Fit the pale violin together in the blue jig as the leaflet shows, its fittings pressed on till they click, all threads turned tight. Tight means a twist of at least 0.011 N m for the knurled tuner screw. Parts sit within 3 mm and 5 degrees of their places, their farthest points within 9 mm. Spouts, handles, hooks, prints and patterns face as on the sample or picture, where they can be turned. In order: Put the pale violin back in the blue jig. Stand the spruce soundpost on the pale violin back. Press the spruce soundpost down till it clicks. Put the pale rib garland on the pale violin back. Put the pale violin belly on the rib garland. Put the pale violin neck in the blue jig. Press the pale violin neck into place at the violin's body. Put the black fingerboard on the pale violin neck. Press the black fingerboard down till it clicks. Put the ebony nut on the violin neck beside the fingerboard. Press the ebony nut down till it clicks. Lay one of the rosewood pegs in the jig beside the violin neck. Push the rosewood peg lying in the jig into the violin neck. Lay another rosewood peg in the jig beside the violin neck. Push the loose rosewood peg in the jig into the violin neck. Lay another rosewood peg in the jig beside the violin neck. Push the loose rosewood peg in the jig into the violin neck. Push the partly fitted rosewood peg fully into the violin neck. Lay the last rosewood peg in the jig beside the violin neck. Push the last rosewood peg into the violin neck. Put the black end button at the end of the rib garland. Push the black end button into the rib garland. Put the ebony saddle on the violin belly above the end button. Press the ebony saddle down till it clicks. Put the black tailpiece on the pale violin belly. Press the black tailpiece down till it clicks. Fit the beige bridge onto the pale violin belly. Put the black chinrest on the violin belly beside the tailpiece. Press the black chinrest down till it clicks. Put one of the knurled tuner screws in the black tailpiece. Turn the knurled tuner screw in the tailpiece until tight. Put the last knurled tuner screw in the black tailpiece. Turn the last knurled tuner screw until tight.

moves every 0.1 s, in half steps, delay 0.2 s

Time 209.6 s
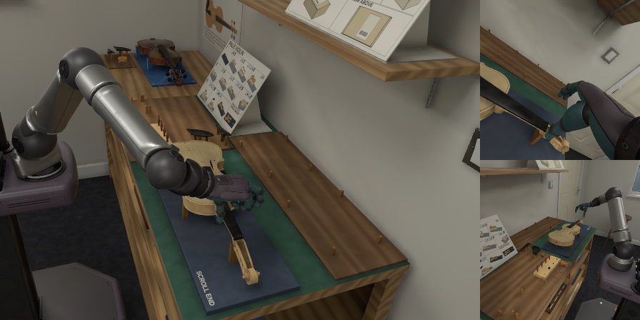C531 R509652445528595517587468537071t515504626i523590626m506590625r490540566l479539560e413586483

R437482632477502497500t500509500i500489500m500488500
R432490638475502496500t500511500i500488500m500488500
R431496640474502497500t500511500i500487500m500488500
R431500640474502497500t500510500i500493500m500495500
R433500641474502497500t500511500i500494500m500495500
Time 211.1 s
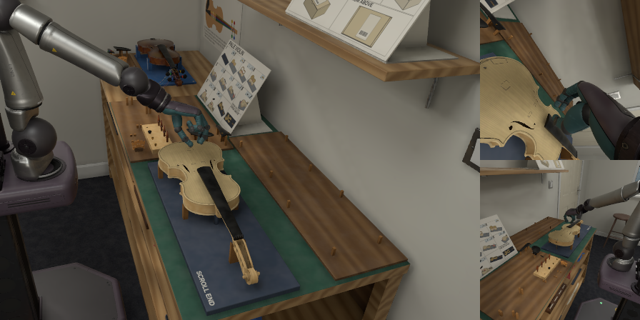C531 R476648515534590473587480545018t515531624i524563625m506563625r490540565l478539559e357567510

R461502590484502497500
R453502606481502498500e465508544
R446502621478502495500e466508545
R440502632475504496500e484504523
R442502630477504494500e516496493
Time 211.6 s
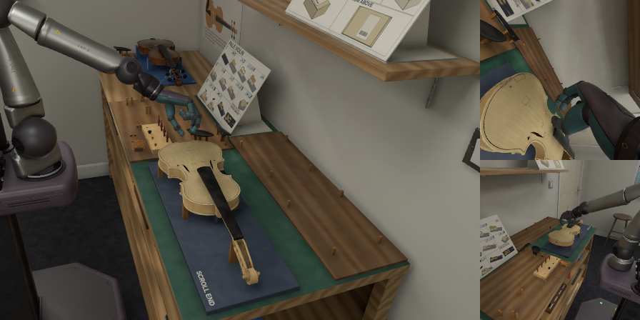C531 R468648533535586462588484545020t515529624i524564625m506564625r490540566l478539559e350568518

R447500617479502494500e557490458
R454500602483502496500
R459496593485502496500e658494412
R461498587485502496500e690508427
R461498587487502494500e691524464
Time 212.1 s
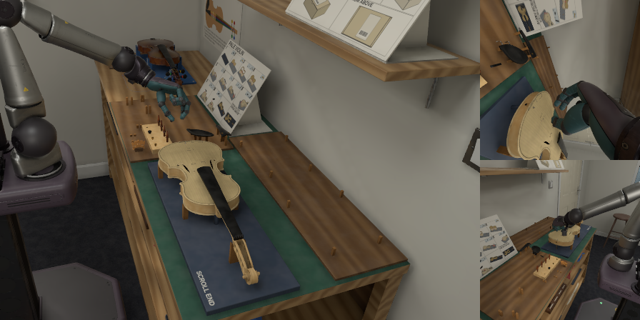C531 R458649555536578449588489546020t515529624i524564625m506564625r490540566l478539559e362566511

R460508588484502495500
R455528595481502495500
R451548599480504497500
R453578593480502497500e636572622
R459602583483502496500e614580630
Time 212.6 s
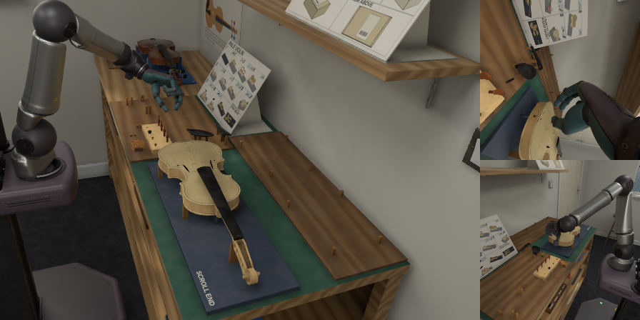C531 R451650571538572441589491546020t515529624i524564625m506564625r490540566l478539559e391571508

R467612563487500497500e591580620
R474610546491500498500
R482590529494500498500
R486566517
R492540509
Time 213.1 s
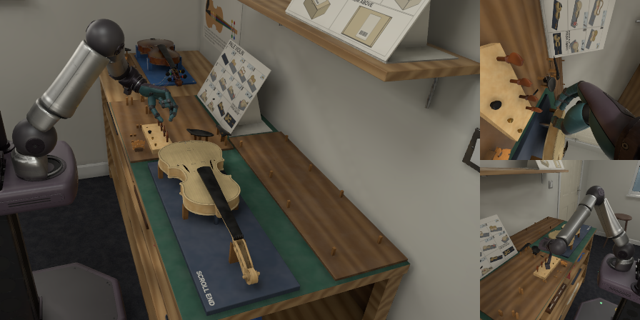C531 R444671586538565434589494545020t515529624i524564625m506564625r490540566l478539559e415587534

hold
hold
hold
hold
hold
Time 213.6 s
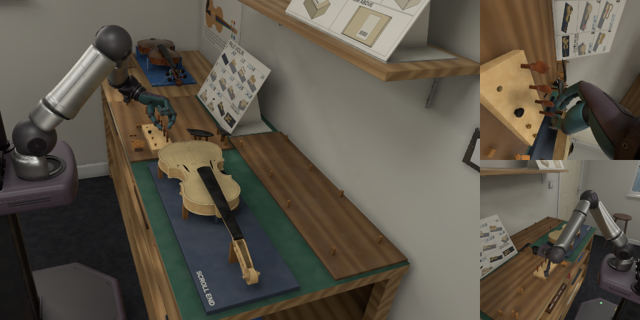C531 R443677588538564433589494545020t515529624i524564625m506564625r490540566l478539559e417590538

hold
hold
hold
R501498493
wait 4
R503508490499502502500
R505516481
R509524473
R509522473
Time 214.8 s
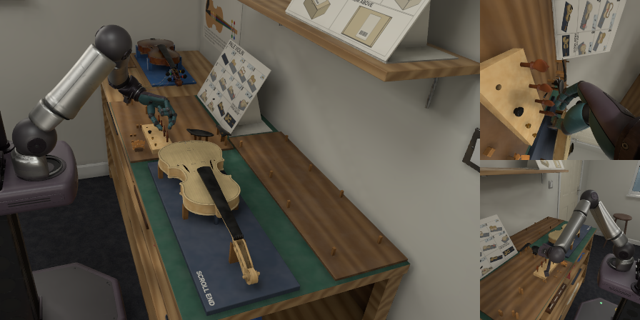C531 R444677586538564433589494545020t515529624i524564625m506564625r490540566l478539559e417590538

R506516479
R504508488
hold
hold
hold
